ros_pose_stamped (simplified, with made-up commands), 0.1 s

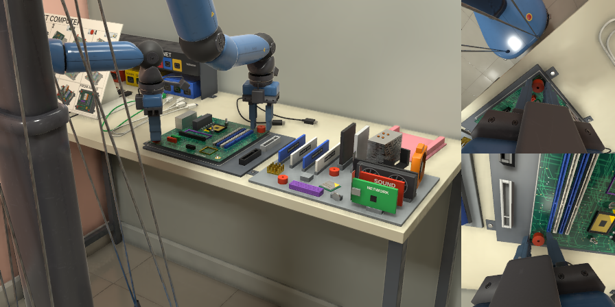R 524 -154 860, 0 0 -100, -34 94 0, 34. L 313 56 860, 0 0 -100, 76 65 0, 25. Base. Camera -798 -1001 1489, 74 53 -42, 58 -82 -3
right_pose: {position: {x: 0.5235, y: -0.1544, z: 0.8605}, orientation: {x: -0.171, y: 0.985, z: 0.000, w: 0.002}}
right_gripper: {position: 0.0338}
left_pose: {position: {x: 0.3134, y: 0.0559, z: 0.8596}, orientation: {x: -0.418, y: -0.909, z: 0.002, w: 0.001}}
left_gripper: {position: 0.0255}
base: {forward: 0.0000, left: 0.0000, turn_left: 0.000}

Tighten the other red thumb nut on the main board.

right_pose: {position: {x: 0.5234, y: -0.1546, z: 0.8605}, orientation: {x: -0.171, y: 0.985, z: 0.000, w: 0.001}}
right_gripper: {position: 0.0391}
left_pose: {position: {x: 0.3134, y: 0.0558, z: 0.8597}, orientation: {x: -0.418, y: -0.908, z: 0.002, w: 0.001}}
left_gripper: {position: 0.0147}
base: {forward: 0.0000, left: -0.0001, turn_left: 0.000}
